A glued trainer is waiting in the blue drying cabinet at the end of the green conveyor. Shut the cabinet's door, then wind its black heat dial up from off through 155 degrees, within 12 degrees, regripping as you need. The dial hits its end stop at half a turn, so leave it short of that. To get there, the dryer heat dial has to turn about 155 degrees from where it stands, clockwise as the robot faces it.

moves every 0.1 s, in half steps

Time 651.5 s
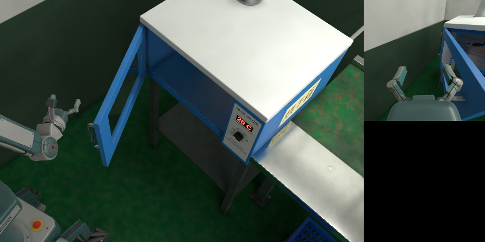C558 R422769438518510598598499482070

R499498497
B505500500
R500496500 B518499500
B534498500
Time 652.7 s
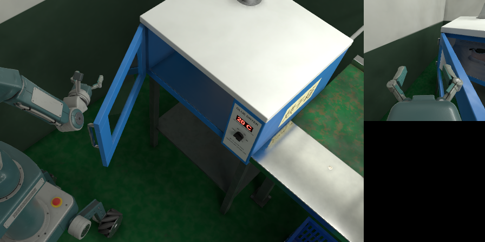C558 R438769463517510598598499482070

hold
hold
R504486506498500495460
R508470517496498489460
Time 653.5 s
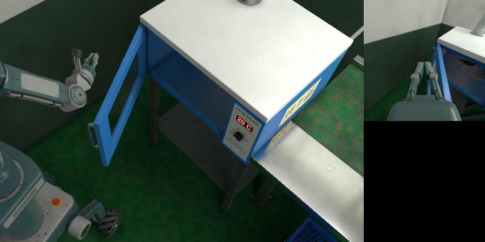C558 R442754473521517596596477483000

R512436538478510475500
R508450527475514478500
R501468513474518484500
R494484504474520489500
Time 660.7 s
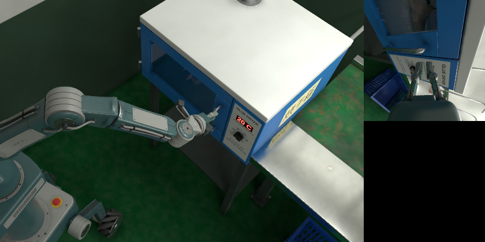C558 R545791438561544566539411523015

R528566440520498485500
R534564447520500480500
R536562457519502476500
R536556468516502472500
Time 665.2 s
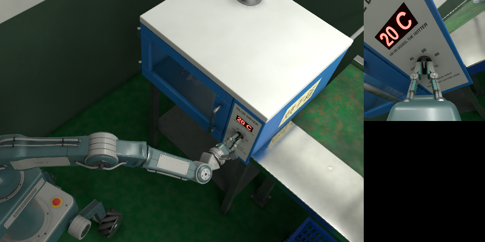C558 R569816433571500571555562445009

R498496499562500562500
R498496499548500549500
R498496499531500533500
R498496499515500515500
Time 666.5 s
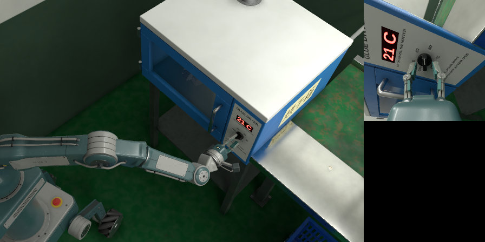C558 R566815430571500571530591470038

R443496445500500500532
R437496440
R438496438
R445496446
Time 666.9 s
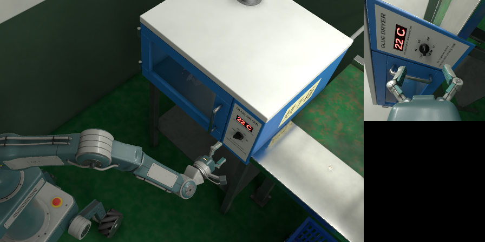C558 R554816418571500570529591470070

R455496459
R475496478
R492496494
R498496499
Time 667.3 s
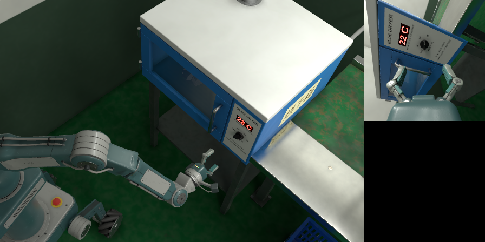C558 R548816412571500571530591470070

hold
hold
hold
hold
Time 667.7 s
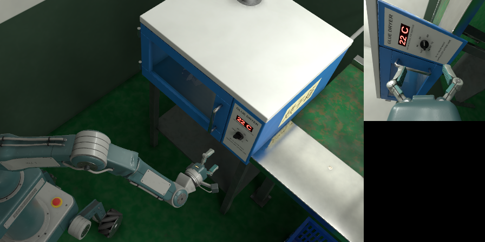C558 R548816412571500571530591470070

hold
hold
hold
hold
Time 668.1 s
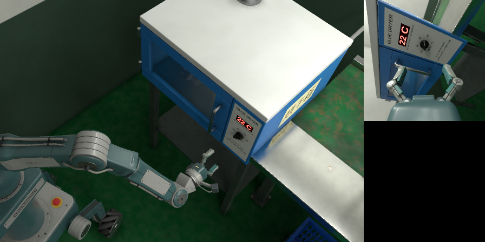C558 R548816412571500571530591470070

hold
hold
hold
hold
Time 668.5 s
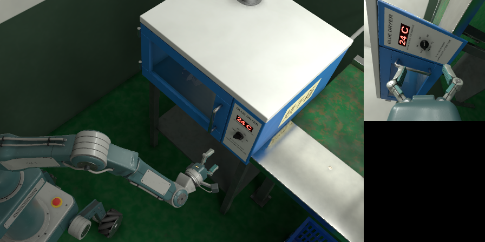C558 R548816412571500571530591470070

hold
hold
hold
hold
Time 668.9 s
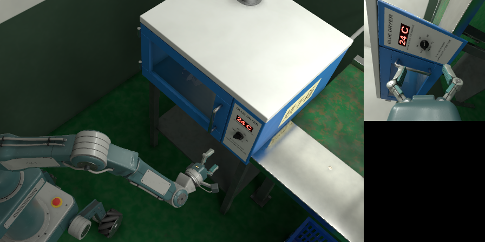C558 R548816412571500571530591470070

done
